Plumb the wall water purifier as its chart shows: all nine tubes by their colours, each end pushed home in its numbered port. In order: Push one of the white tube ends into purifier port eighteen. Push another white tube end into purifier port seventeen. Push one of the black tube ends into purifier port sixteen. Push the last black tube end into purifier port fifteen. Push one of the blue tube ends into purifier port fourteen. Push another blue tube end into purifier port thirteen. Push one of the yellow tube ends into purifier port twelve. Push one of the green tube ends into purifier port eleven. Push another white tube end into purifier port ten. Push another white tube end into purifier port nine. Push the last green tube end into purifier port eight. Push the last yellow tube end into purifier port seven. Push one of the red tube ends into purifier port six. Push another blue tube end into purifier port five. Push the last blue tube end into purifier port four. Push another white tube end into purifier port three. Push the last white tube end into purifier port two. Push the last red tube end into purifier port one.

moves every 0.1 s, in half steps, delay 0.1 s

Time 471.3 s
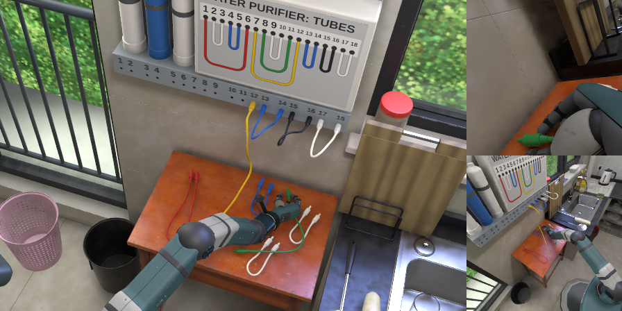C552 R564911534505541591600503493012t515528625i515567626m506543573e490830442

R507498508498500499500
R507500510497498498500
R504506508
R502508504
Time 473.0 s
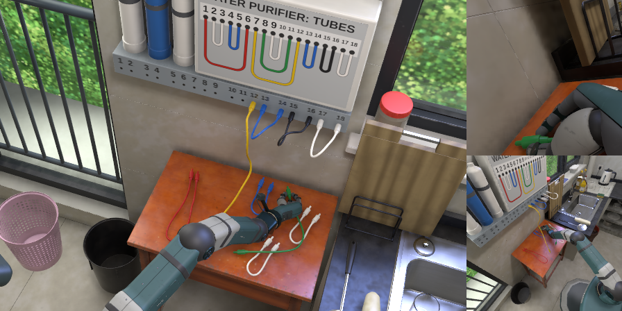C552 R566912536505542591600502493002t516536624i516560625m506544573e490832442

R500502500m500500497
R500496500502500501500m500500497
R500488500m500500497
R500478500t501511496i501488496m500500497
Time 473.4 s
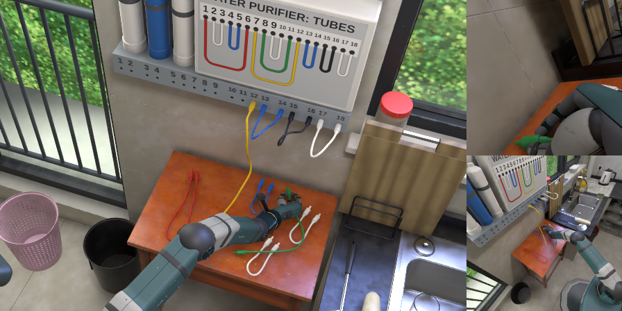C552 R566912536505542591600502493001t516536624i517560625m506544569e490832442

R500474500t500507498i500492498m500500497
R500476500t500507498m500500497
R500482500m500500497
Rm500501498
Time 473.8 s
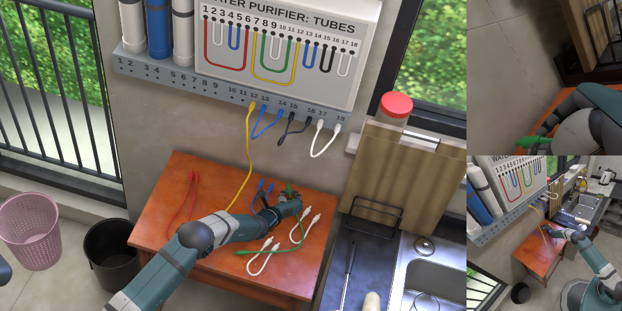C552 R566907536505542591600502493002t516535624i516560626m506544565e489828441

hold
hold
R500512500502500501500
R498524499
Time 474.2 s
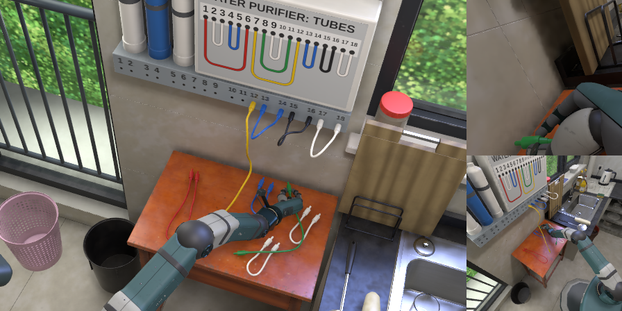C552 R566906536505542591600502493003t516534624i516560626m507545564e489828441

R500528500
R500522500
R500514500
hold
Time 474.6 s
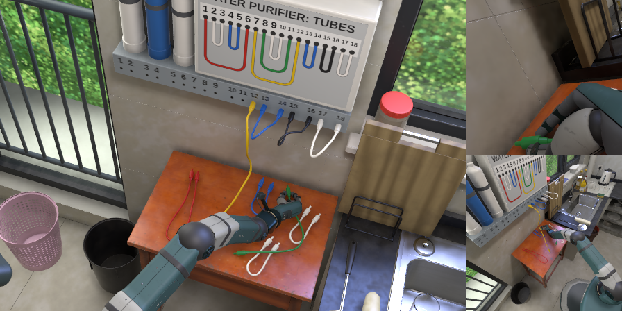C552 R566911536505541591600503493003t516534624i516560626m507545564e490831442

hold
hold
Rt500504499i501496499
Rt500501500i500499500
Rt500498500i500502500
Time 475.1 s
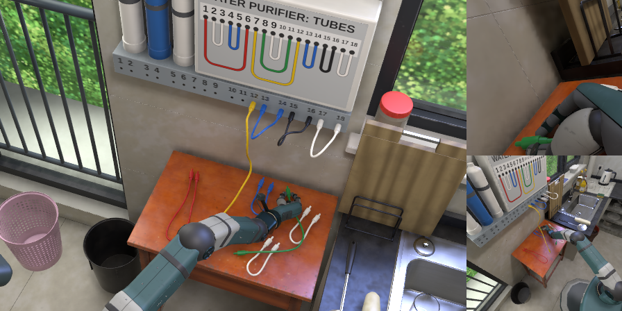C552 R566912536505541591600503493004t516534625i516560626m507545564e490832442

Rt500496500i499504500
Rt500494499i499506499m500500502
Rt500495500
Rt500497500i500502500m500497505
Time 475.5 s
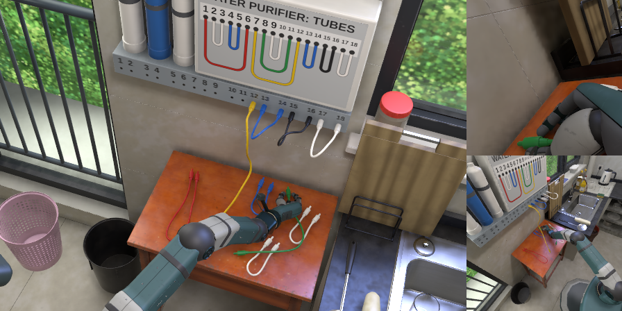C552 R566912536505541591600503493011t515529624i515565625m507545564e490832442

Rm500499504
Rm500499507
hold
Rm500500505
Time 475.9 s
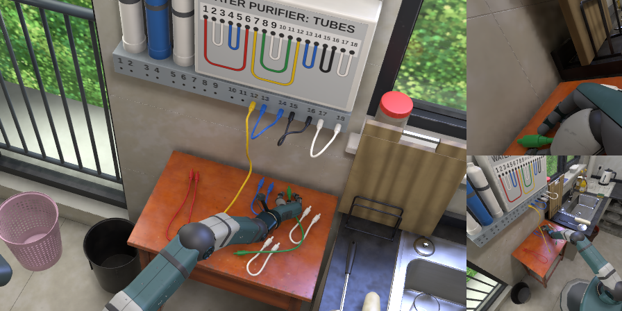C552 R566912536505541591600503493012t515527624i515566626m507543571e490832442

hold
Rm499501502
hold
hold
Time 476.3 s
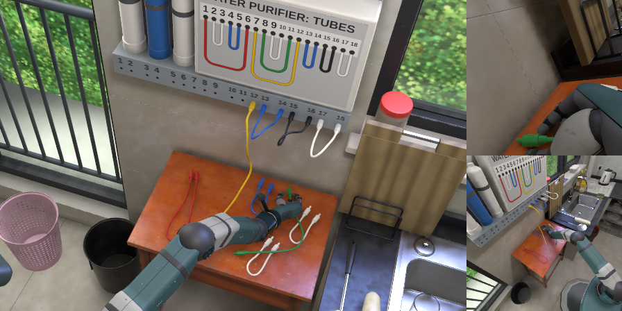C552 R566911536505541591600503493012t515527624i515566626m506543574e490832442

hold
R504498508
R508498513498498499500
R506504512
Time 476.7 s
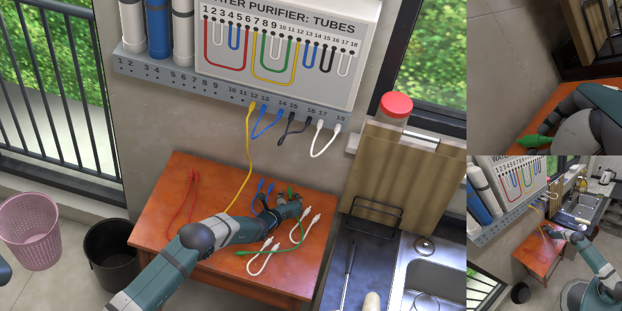C552 R566911536505541591600503493013t515527624i515566626m506544574e490832442

R502508507
hold
hold
hold
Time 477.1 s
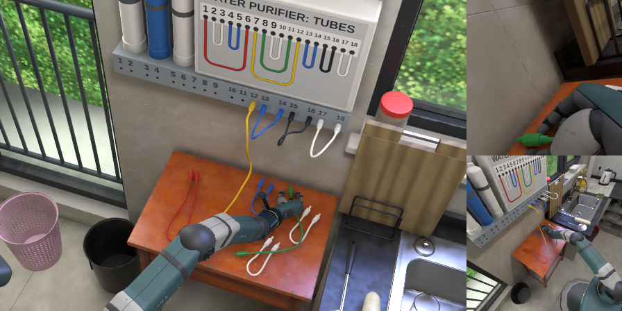C552 R567912537505542591600502493012t515527624i516566626m506544574e490834443

Rt500505500i500494500
hold
R499506502t500505500i500493500
Rt500505500i500500499
